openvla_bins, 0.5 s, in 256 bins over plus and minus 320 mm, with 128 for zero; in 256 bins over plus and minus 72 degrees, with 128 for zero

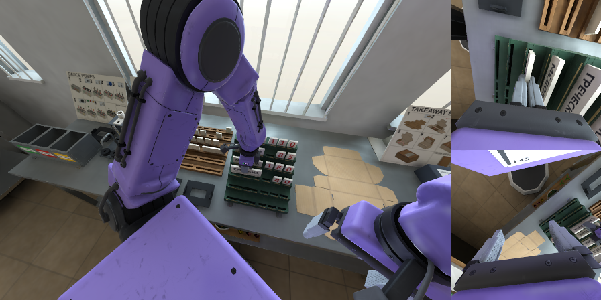R 197 177 258, 0 63 78, -73 -53 43, 94. L 82 79 640, 0 63 78, 21 -76 62, 7. Base. Head 43 51. Camera 693, 0 -63 -78

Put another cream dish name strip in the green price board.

128 128 128 128 128 128 255 128 129 129 128 128 128 0 128 128 128 128 128
